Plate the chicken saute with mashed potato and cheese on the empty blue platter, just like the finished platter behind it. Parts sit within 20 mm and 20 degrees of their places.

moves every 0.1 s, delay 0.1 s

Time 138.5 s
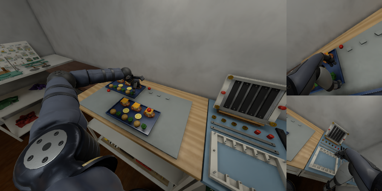C540 R575549257500600500565500576096t515488623i521606624m504606625r487607622l472604602e620520188 L489620414500600499468499405054t515488624i524419626m506419625r490460566l479461560e420555340

L537506540501493500500
L537508539501493500500
L536507538501493500500
L533507536501494500500
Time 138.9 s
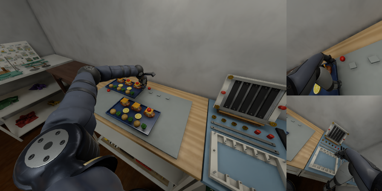C540 R575549257500600500565500576096t515488623i521606624m504606625r487607622l472604602e620520188 L504623431500600499478499402054t515488624i524419626m506419625r490460566l479461560e445556349

L527505530501495500500
L520504522501496500500
L510502512
hold
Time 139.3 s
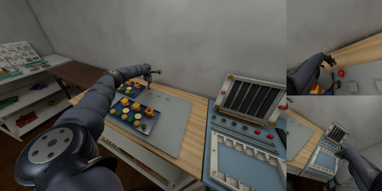C540 R575549257500600500565500576096t515488623i521606624m504606625r487607622l472604602e620520188 L513625440500600499483499401054t515488624i524419626m506419625r490460566l479461560e465562350

hold
hold
L500508501t500495500i500504500m500504500
L500516501i500505500m500505500
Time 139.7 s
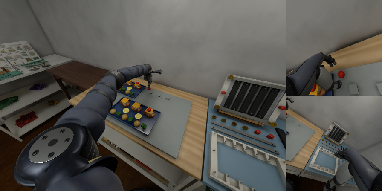C540 R575549257500600500565500576096t515488623i521606624m504606625r487607622l472604602e620520188 L513626441500600500483500401052t515487624i524420626m506419625r490460566l479461560e466562351

L500520500t500495500i500505500m500505500
L500518500t500496500i500506500m500505500
L500514499t500496500i500506500m500505500
L500509500t500496500i500506500m500505500
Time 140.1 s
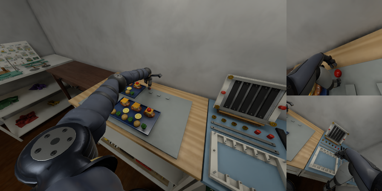C540 R575549257500600500565500576096t515488623i521606624m504606625r487607622l472604602e620520188 L513633441500600500483500401039t515481624i524428626m506427625r490460566l479461560e468567350

L500504500t500496500i500506500m500505500
Lt500496500i500506500m500505500
Lt500496500i500506500m500505500
Lt500496500i500506500m500505500
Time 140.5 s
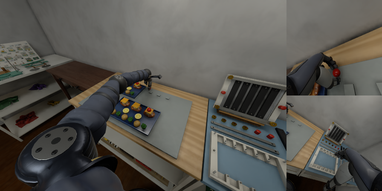C540 R575549257500600500565500576096t515488623i521606624m504606625r487607622l472604602e620520188 L513634441500600500483500401027t515476624i524435626m506433625r490460566l479461560e468567350

Lt500496500i500500499m500505500
Lt500501500m500505500
Lt500499500i500502500m500501500
Lt500494499i500505500m500501499r500500499l500500499
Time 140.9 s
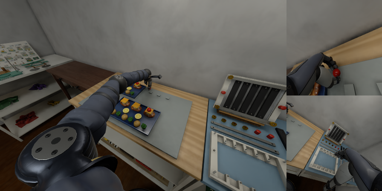C540 R575549257500600500565500576096t515488623i521606624m504606625r487607622l472604602e620520188 L513634441500600500483500401025t515476625i524436625m506437626r490460566l479461560e468567350

Lr500500497l500500498
Lm500502499l500500497
L500499500r500500497
L500493499t501495499r500499498l500499498
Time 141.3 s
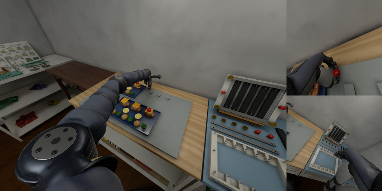C540 R575549257500600500565500576096t515488623i521606624m504606625r487607622l472604602e620520188 L513634441500600500483500401022t514474624i524438626m506437625r490460563l479461557e468567350

L499484498i499504499r500499498e491487502
L495476489e475475504
L490473477e457471502
L484477464500501500500
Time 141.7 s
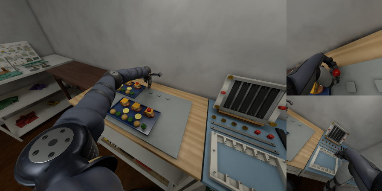C540 R575549257500600500565500576096t515488623i521606624m504606625r487607622l472604602e620520188 L511626436500600500483500401022t515474624i524438626m506437625r490459561l478460556e457559351

L482483455500502500500
L480488450499502500500
L479491448499502500500
L479492447499502500500
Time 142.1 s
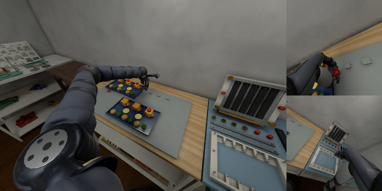C540 R575550257500600500565500576096t515488623i521606624m504606625r487607622l472604602e620520188 L503621416500600501481501402022t515474624i524438626m506437625r490459561l478460556e433554346

L479492447499502500500
L479492448499503500500
L479493448
L479494449499502500500
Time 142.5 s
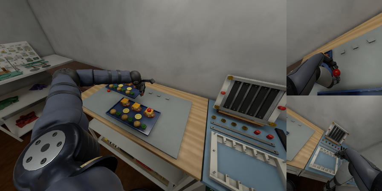C540 R575550257500600500565500576096t515488623i521606624m504606625r487607622l472604602e620520188 L494618393500600501478501402022t515474624i524438626m506437625r490459561l478460556e415555337

L481494452499502501500
L484498462499502501500
L489502472
L494503485
